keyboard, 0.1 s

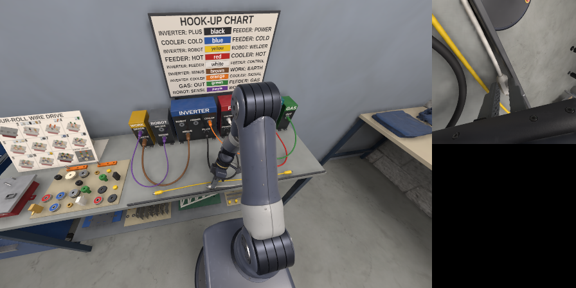R -13 692 344, -34 87 -36, 5 -36 -93, 17. Base. Head -8 48. Camera 718, 0 74 67, 100 0 0

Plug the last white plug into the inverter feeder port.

> w4 x4
